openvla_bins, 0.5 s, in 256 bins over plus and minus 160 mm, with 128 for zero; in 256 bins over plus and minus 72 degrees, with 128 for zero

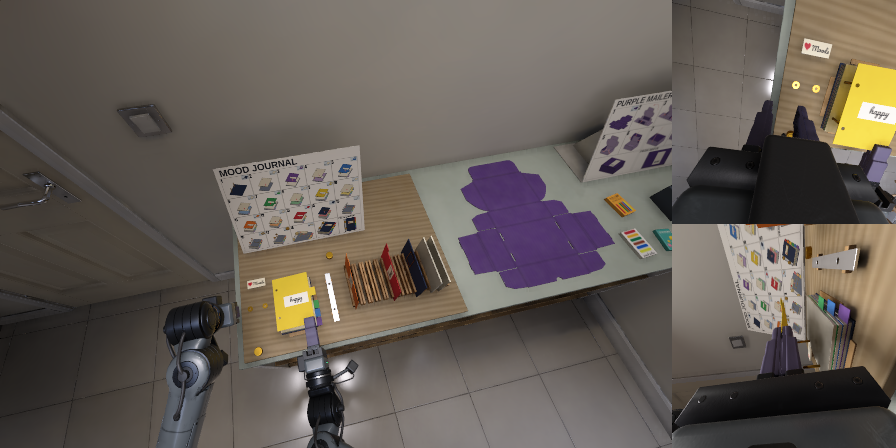R -71 268 757, -22 -84 49, 9 48 87, 0. L -279 233 717, -5 23 97, 98 -19 10, 30. Base. Head 0 62. Camera 1689, 0 -47 -88

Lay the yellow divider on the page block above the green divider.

128 132 137 128 128 128 0 128 128 128 128 128 128 82 128 128 128 128 128
